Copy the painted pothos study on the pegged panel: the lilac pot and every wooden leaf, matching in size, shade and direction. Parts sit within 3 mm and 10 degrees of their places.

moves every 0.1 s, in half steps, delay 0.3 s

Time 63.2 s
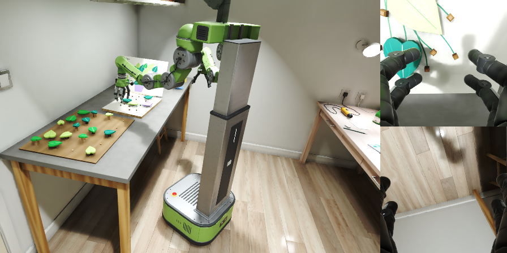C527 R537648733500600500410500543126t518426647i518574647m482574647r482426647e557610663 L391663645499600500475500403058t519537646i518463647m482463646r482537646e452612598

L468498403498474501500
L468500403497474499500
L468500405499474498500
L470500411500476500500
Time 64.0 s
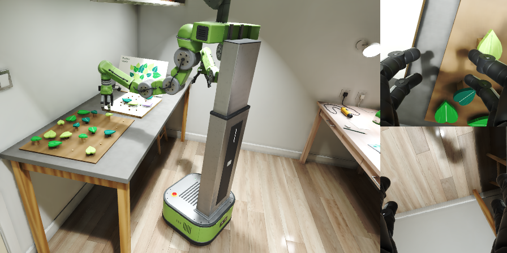C527 R537648733500600500410500543126t518426647i518574647m482574647r482426647e557610663 L378663606500600500511500401058t519537646i518463647m482463646r482537646e448617579

hold
hold
hold
hold
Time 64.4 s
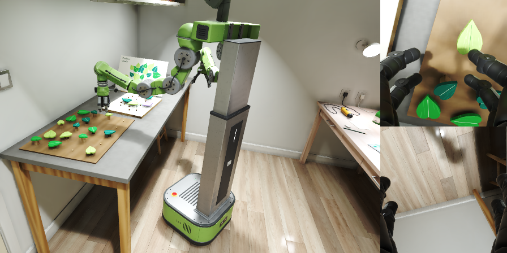C527 R537648733500600500410500543126t518426647i518574647m482574647r482426647e557610663 L376663602500600500515500401058t519537646i518463647m482463646r482537646e448616577

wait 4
B503502500
B512509500
B524520499
B534529499
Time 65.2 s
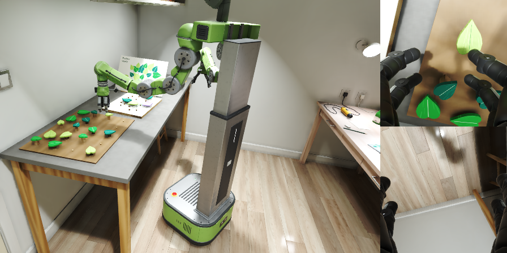C527 R537648733500600500410500543126t518426647i518574647m482574647r482426647e556610663 L376663602500600500515500401058t519537646i518463647m482463646r482537646e447616578

B541534499
L490506497 B544536499
B541534498
B534528499
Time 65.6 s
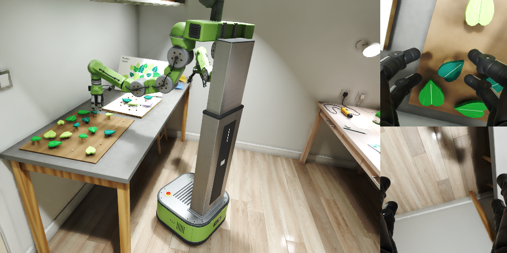C527 R521648733499600500410500544126t518426647i518574647m482574647r482426647e539610663 L359663602500600500515500401058t519537646i518463647m482463646r482537646e430616578

B525520499
B513510500
hold
hold
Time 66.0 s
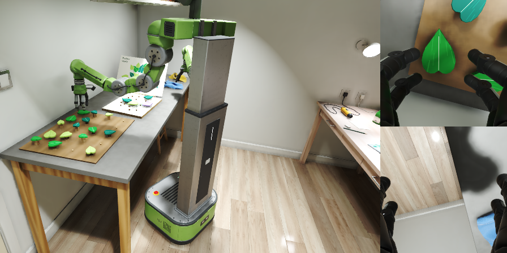C527 R500648733500600500410500544126t518426647i518574647m482574647r482426647e521610663 L338664603500600500514500401058t519537646i518463647m482463646r482537646e411616578

hold
hold
hold
hold
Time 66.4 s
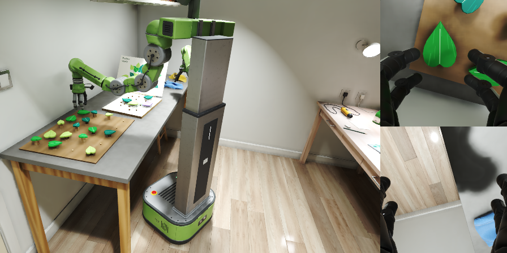C527 R501648733499600500410499544126t518426647i518574647m482574647r482426647e520610663 L339662603499600500514500401058t519537646i518463647m482463646r482537646e410616578

hold
hold
L506514504
L505534509500502500500
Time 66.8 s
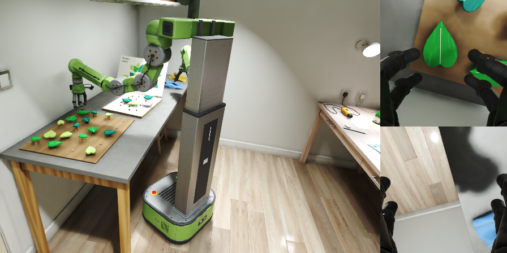C527 R500648733500600500410500544126t518426647i518574647m482574647r482426647e519610663 L338663603500600500514500401058t519537646i518463647m482463646r482537646e410616578

L503546508
L501544502t500497500i500503500m500503500r500498500
L502532499t500495500i500505500m500505500r500495500
L504514499i500505500
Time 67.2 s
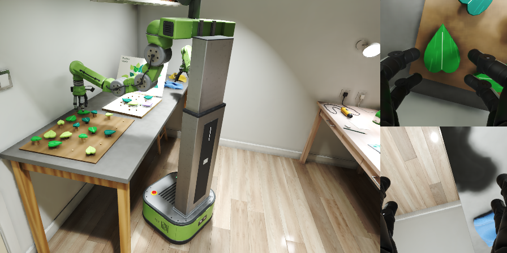C527 R500648733500600500410500544126t518426647i518574647m482574647r482426647e519610663 L339669604500600500514500401058t519537646i518463647m482463646r482537646e410618579

Lt500495500i500505500m500505500r500495500
L502500499t500496500i500504500m500505500r500496500
Lt500499500i500503499m500503500
L502498499t500498499i500505498m500504499r500496499
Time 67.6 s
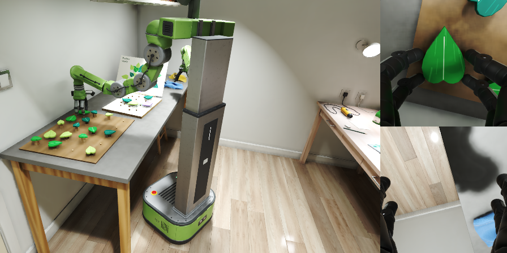C527 R500648733500600500410500544126t518426647i518574647m482574647r482426647e519610663 L339674604500600500514500401048t519532646i518468647m482468646r482532646e411620579

Li500505499
hold
L501490497i500503500
L502480499
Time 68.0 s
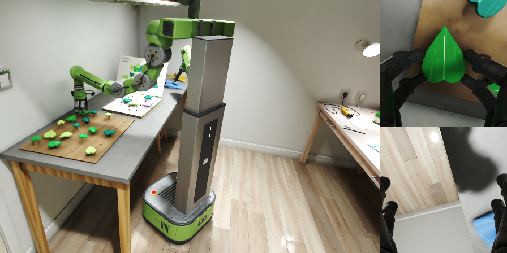C527 R500648733500600500410500544126t518426647i518574647m482574647r482426647e519610663 L339674605500600500514500401045t519531646i518470646m482469646r482531646e411620579

L507460502500502500500
L517444507500508500500
L537444517500520500500
L560456526500530500500
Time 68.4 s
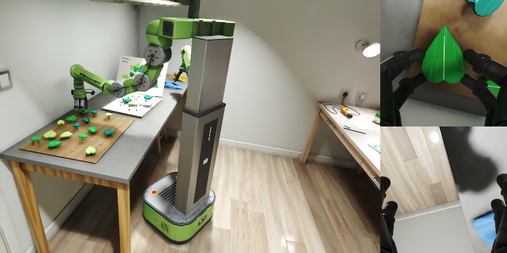C527 R500648733500600500410500544126t518426647i518574647m482574647r482426647e519610663 L339670605500600500513500401045t519531646i518470647m482469646r482531646e411619579

L572474530500536500500
L576488531497538499500
L579498532497540499500
L576500531499540498500
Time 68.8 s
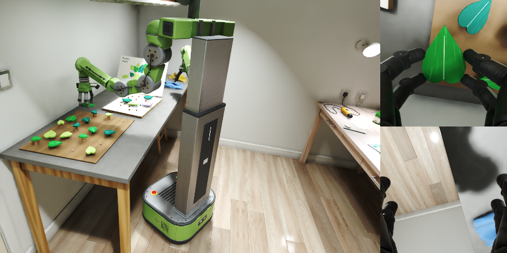C527 R500648733500600500410500544126t518426647i518574647m482574647r482426647e519610663 L350661610499600501494501400045t519531646i518470647m482469646r482531646e419619579

L576500531499540498500
L577500528499540498500
L579500528499538498500
L577500527499538498500
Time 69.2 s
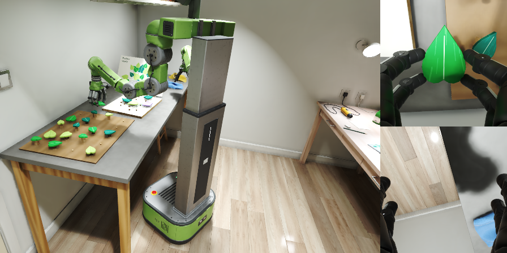C527 R500648733500600500410500544126t518426647i518574647m482574647r482426647e519610663 L366660617499600500465499406045t519531646i518470647m482469646r482531646e430621579

L578500524501540497500
L578500524501540497500
L579500522499538498500
L579500520499538498500
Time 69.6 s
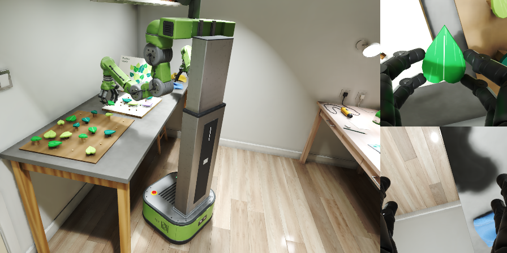C527 R500648733500600500410500544126t518426647i518574647m482574647r482426647e519610663 L382660623499600500440499420045t519531646i518470647m482469646r482531646e441622578

L578500518499538498500
L580500517499538498500
L580500517499538498500
L579504515501538497500
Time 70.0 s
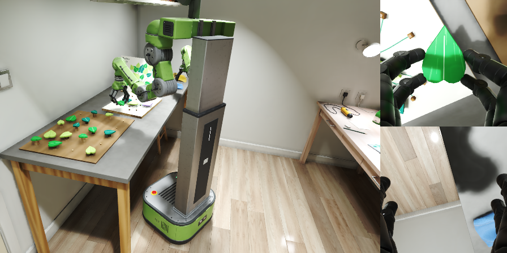C527 R500648733500600500410500544126t518426647i518574647m482574647r482426647e519610663 L399660627499600500420499440045t519531646i518470647m482469646r482531646e450622574

L574512513501536497500
R499498498 L566522509500532500500
L544526504500522500500
L523526500501510497500
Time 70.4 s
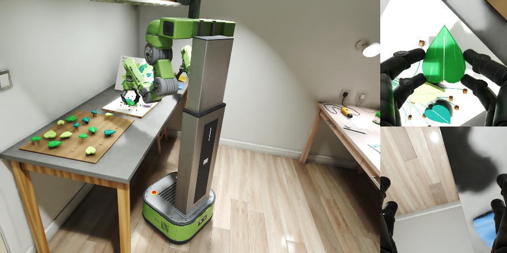C527 R500648733500600500410500544126t518426647i518574647m482574647r482426647e519610663 L415662631500600500407500465045t519531646i518470647m482469646r482531646e457623570

L508518499501504497500
hold
hold
hold
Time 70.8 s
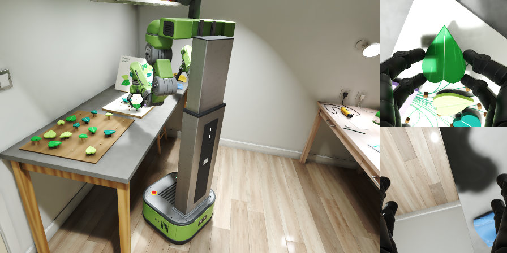C527 R500648733500600500410500544126t518426647i518574647m482574647r482426647e519610663 L422667632500600500403500475045t519531646i518470647m482469646r482531646e459626568

hold
hold
hold
L499500496
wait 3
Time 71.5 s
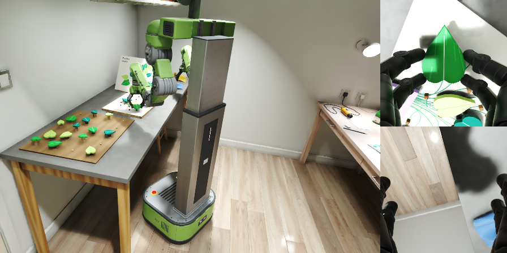C527 R500648733500600500410500544126t518426647i518574647m482574647r482426647e519610663 L422667632500600500403500475045t519531646i518470647m482469646r482531646e459626568

L500498500
L499500503500502500500
L498502501
L499504498
L501506497
L501508497
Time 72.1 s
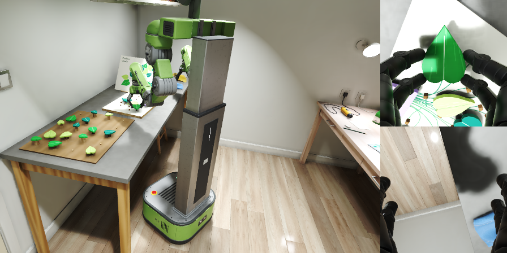C527 R500648733500600500410500544126t518426647i518574647m482574647r482426647e519610663 L421667632500600500403500476045t519531646i518470647m482469646r482531646e459626569

L501510497
L499510498
L499510498
L501510497
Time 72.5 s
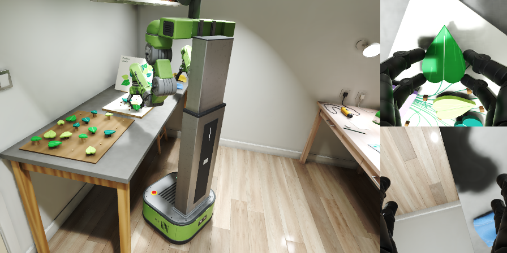C527 R500648733500600500410500544126t518426647i518574647m482574647r482426647e519610663 L421669632500600500403500476045t519531646i518470647m482469646r482531646e459627568

L502506499
hold
hold
hold
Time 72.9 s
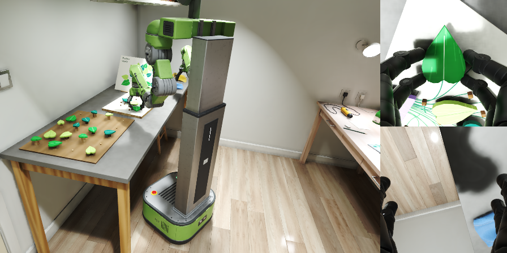C527 R500648734500600500410500544126t518426647i518574647m482574647r482426647e519610663 L421671632500600500403500476045t519531646i518470647m482469646r482531646e459628568

Lt500499500i500502500m500502500r500498500
L499498498t500501500i500500501m500501500r500499500
L499496498i500499500m500499500r500501500
Lt500502500i500498500m500498500r500502500e504480494
Re500502500 L501498497t500502500i500498499m500497500r500503500e502480495
L501496497t500503500i500497500
L501490497i500497500m500498500
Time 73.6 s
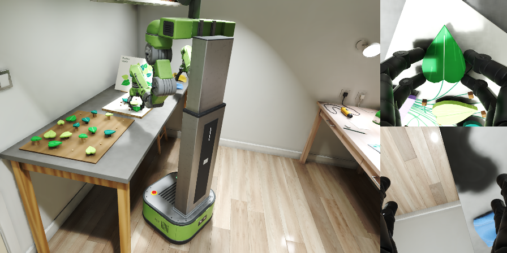C527 R500648733500600500410500544126t518426647i518574647m482574647r482426647e519610663 L421671633500600500403500476047t519532646i518468647m482468646r482532646e459627568

L497482499t500503500i500496500m500497500r500502500
L487470498m500497500r500503500
L471466495
L441472488500498500500
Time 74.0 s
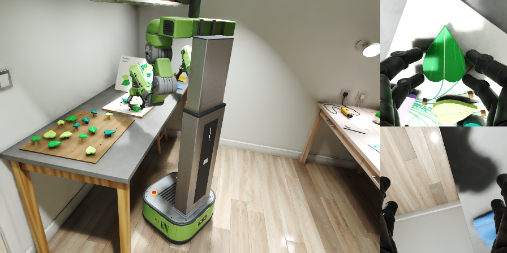C527 R500648733500600500410500544126t518426647i518574647m482574647r482426647e519610663 L421669632500600500403500476053t519535646i518465647m482466646r482535646e459625568

L413484481
L398492474500496500500
L395496466
L397498459501498502500
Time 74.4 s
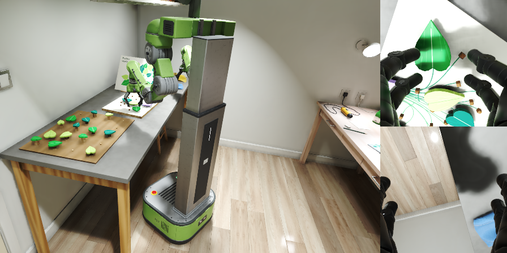C527 R500648733500600500410500544126t518426647i518574647m482574647r482426647e519610663 L412663631500600500403500475057t519537646i518463647m482463646r482537646e454621572

L401498451499498503500
L403498446499496503500
L406498441
L408500436501496502500
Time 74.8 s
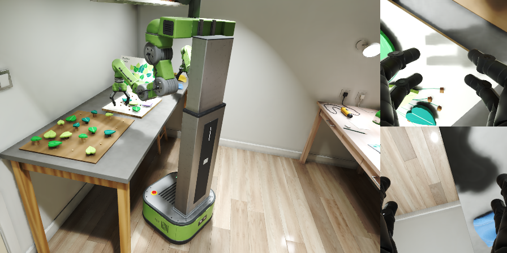C527 R500648734500600500410500544126t518426647i518574647m482574647r482426647e519610663 L390663624501600500404501473057t519537646i518463647m482463646r482537646e445619575

L412500433
L416500427
L419498424499498503500
L424498420499496503500
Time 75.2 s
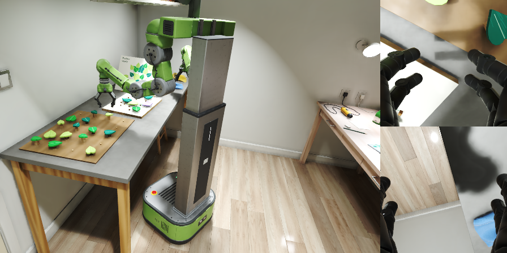C527 R500648733500600500410500544126t518426647i518574647m482574647r482426647e519610663 L370663611501600500404501471057t519537646i518463647m482463646r482537646e434617575

L427498417
L432498411499496503500
L435498410
L441500408501498502500
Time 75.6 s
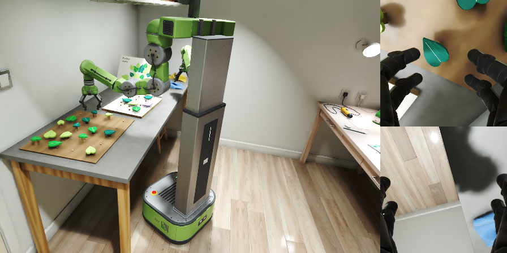C527 R500648733500600500410500544126t518426647i518574647m482574647r482426647e519610663 L353663595501600500405501469057t519537646i518463647m482463646r482537646e423614572

L446498404501496502500
L453498400
L457498399499498503500
L462498397499498503500
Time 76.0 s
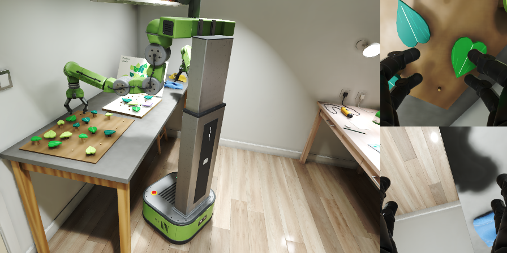C527 R500648733500600500410500544126t518426647i518574647m482574647r482426647e519610663 L339663576501600501406501467057t519537646i518463647m482463646r482537646e414611565

L471498396499496503500
L478498393
L485498393499498503500
L493500399499498503500
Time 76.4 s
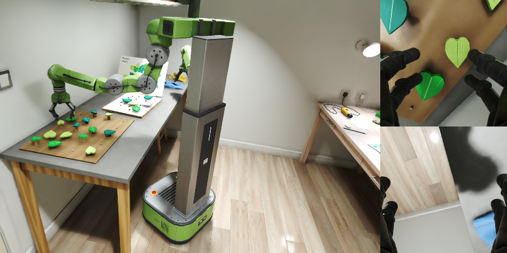C527 R500648733500600500410500544126t518426647i518574647m482574647r482426647e519610663 L330663554501600501406501465057t519537646i518463647m482463646r482537646e406607556

L501504409498496501500
L506506437
L509508463
hold
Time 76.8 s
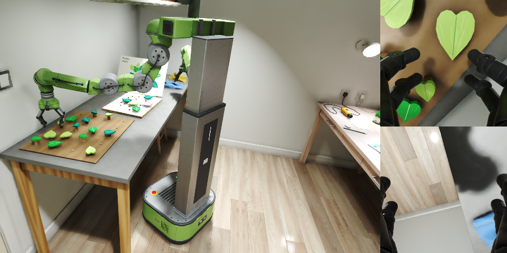C527 R500648733500600500410500544126t518426647i518574647m482574647r482426647e519610663 L327664532500600500407500463057t519537646i518463647m482463646r482537646e403604546

L505500496
L503498501
hold
hold
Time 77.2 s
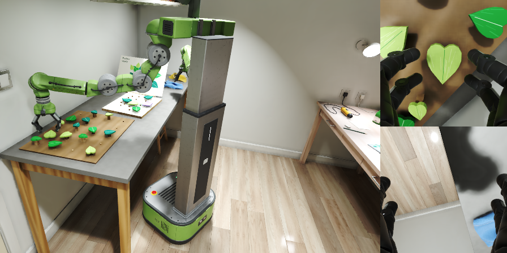C527 R500648733500600500410500544126t518426647i518574647m482574647r482426647e519610663 L328665525500600500407500462057t519537646i518463647m482463646r482537646e403604544

hold
hold
L505496502
hold
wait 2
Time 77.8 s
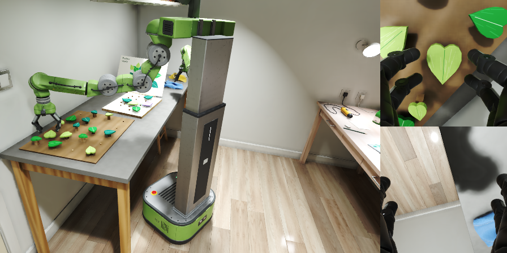C527 R500648733500600500410500544126t518426647i518574647m482574647r482426647e519610663 L328665525500600500407500462057t519537646i518463647m482463646r482537646e403605544

L499512503500504500500
L495528504500506500500
L495538504
L499538503t499498500i500503500m500503500r500498500
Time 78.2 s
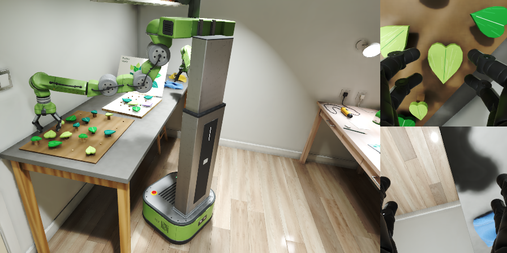C527 R500648733500600500410500544126t518426647i518574647m482574647r482426647e519610663 L328665525500600500407500462057t519537646i518463647m482463646r482537646e403605545

L502524499501500502500t499496500i500505500m500505500r500495500
L504512499i500505500
Lt500496500i500505500m500505500r500496500
Lt500496500i500505500m500504500r500496500
